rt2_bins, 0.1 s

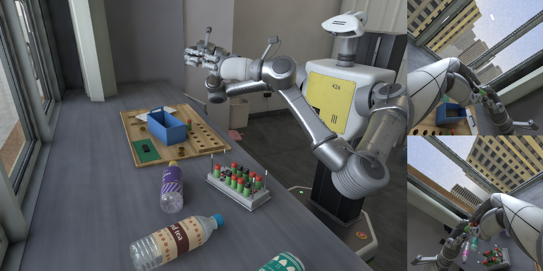R 615 -135 361, 0 100 0, 100 0 0, 10, tips 16 37 134, 26 63 135, 7 64 135, -11 47 60. L 615 -81 362, 0 -100 0, -100 0 0, 22, tips 15 -31 135, 26 -70 136, 7 -70 136, -11 -43 71. Base. Camera 1076 702 521, -43 -79 -43, -88 48 0

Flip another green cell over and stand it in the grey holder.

0 128 128 128 128 128 128 255 128 128 128 128 128 128 128 128 128 128 128 128 128 128 128 128 128 128 200 128 128 128 128 128 128 128 128 128 128 128 128 128 128 128
